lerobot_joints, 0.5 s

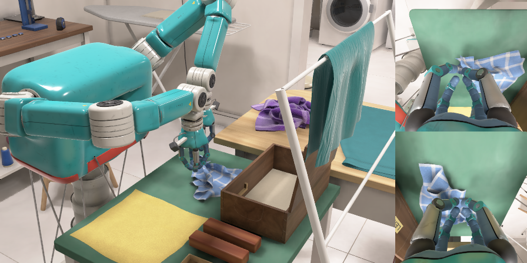R joints 102 23 -80 95 97 -80 -41, 388 41 63, 0 5 -100, -69 72 4, 12, tips 0 -14 124, 9 0 124, 0 12 124, -13 0 123. L joints 136 50 -129 132 -67 40 125, 337 155 63, 0 -5 -100, 72 69 -3, 11, tips 0 10 123, 18 0 123, 0 -14 123, -13 0 123. Torso joints 313. Base. Camera 1025 -934 737, -48 76 -44, 85 53 -1
{"right_j1.pos": 102.2, "right_j2.pos": 22.7, "right_j3.pos": -80.5, "right_j4.pos": 95.2, "right_j5.pos": 97.5, "right_j6.pos": -79.5, "right_j7.pos": -41.5, "right_grip.pos": 10, "right_thumb_x.pos": 0.0, "right_thumb_y.pos": -13.8, "right_thumb_z.pos": 123.6, "right_index_x.pos": 8.7, "right_index_y.pos": 0.0, "right_index_z.pos": 124.2, "right_middle_x.pos": 0.0, "right_middle_y.pos": 11.8, "right_middle_z.pos": 123.8, "right_ring_x.pos": -12.7, "right_ring_y.pos": 0.0, "right_ring_z.pos": 123.4, "left_j1.pos": 135.9, "left_j2.pos": 50.1, "left_j3.pos": -128.6, "left_j4.pos": 131.6, "left_j5.pos": -67.3, "left_j6.pos": 39.7, "left_j7.pos": 125.0, "left_grip.pos": 9, "left_thumb_x.pos": 0.0, "left_thumb_y.pos": 10.4, "left_thumb_z.pos": 123.3, "left_index_x.pos": 17.6, "left_index_y.pos": 0.0, "left_index_z.pos": 122.9, "left_middle_x.pos": 0.0, "left_middle_y.pos": -13.8, "left_middle_z.pos": 123.3, "left_ring_x.pos": -13.1, "left_ring_y.pos": 0.0, "left_ring_z.pos": 123.5, "t1.pos": 313.0, "forward.pos": 0.0, "left.pos": 0.0, "turn_left.pos": 0.0}

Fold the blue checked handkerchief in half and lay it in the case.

{"right_j1.pos": 99.7, "right_j2.pos": 21.6, "right_j3.pos": -82.3, "right_j4.pos": 94.9, "right_j5.pos": 94.6, "right_j6.pos": -77.7, "right_j7.pos": -41.2, "right_grip.pos": 0, "right_thumb_x.pos": 0.0, "right_thumb_y.pos": -3.7, "right_thumb_z.pos": 123.6, "right_index_x.pos": 3.5, "right_index_y.pos": 0.0, "right_index_z.pos": 123.0, "right_middle_x.pos": 0.0, "right_middle_y.pos": 2.8, "right_middle_z.pos": 123.1, "right_ring_x.pos": -3.7, "right_ring_y.pos": 0.0, "right_ring_z.pos": 123.0, "left_j1.pos": 133.5, "left_j2.pos": 46.5, "left_j3.pos": -131.0, "left_j4.pos": 131.3, "left_j5.pos": -72.7, "left_j6.pos": 35.4, "left_j7.pos": 129.3, "left_grip.pos": 0, "left_thumb_x.pos": 0.0, "left_thumb_y.pos": 3.9, "left_thumb_z.pos": 123.3, "left_index_x.pos": 8.8, "left_index_y.pos": 0.0, "left_index_z.pos": 123.1, "left_middle_x.pos": 0.0, "left_middle_y.pos": -3.8, "left_middle_z.pos": 123.1, "left_ring_x.pos": -2.6, "left_ring_y.pos": 0.0, "left_ring_z.pos": 122.9, "t1.pos": 313.0, "forward.pos": 0.0, "left.pos": 0.0, "turn_left.pos": 0.0}
